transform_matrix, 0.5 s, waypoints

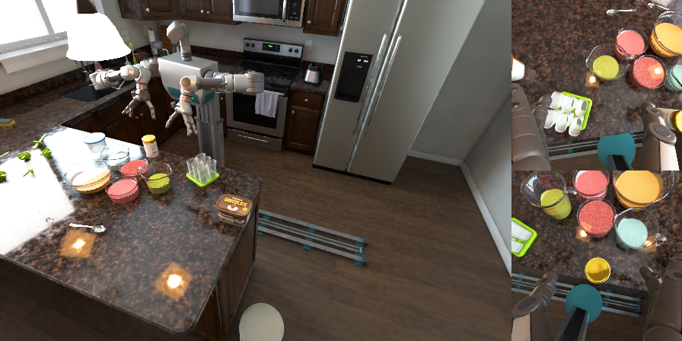R 456 -25 282, 42 19 -88, 42 -91 0, 122, tips 0 -69 146, 23 101 130, 0 71 147, -23 101 130. L 499 302 312, 53 0 -85, 0 -100 0, 126, tips 0 76 145, 23 -101 130, 0 -74 147, -23 -101 130. Base. Camera 1339 1217 1005, -69 -36 -63, -49 87 4
right matrix: 0.804 0.417 0.424 0.456 0.369 -0.909 0.193 -0.025 0.466 0.002 -0.885 0.282; gripper: 0.122; thumb: 0.000 -0.069 0.146; index: 0.023 0.101 0.130; middle: 0.000 0.071 0.147; ring: -0.023 0.101 0.130
left matrix: 0.849 0.000 0.529 0.499 0.001 -1.000 -0.001 0.302 0.529 0.001 -0.849 0.312; gripper: 0.126; thumb: 0.000 0.076 0.145; index: 0.023 -0.101 0.130; middle: 0.000 -0.074 0.147; ring: -0.023 -0.101 0.130
base: 0.000 0.000 0.000

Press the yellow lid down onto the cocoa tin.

right matrix: 0.810 0.419 0.410 0.457 0.375 -0.908 0.186 -0.024 0.450 0.004 -0.893 0.288; gripper: 0.126; thumb: 0.000 -0.076 0.146; index: 0.023 0.104 0.127; middle: 0.000 0.073 0.147; ring: -0.023 0.104 0.128
left matrix: 0.850 -0.004 0.527 0.498 -0.005 -1.000 0.000 0.301 0.527 -0.003 -0.850 0.312; index: 0.023 -0.103 0.129; ring: -0.023 -0.103 0.129
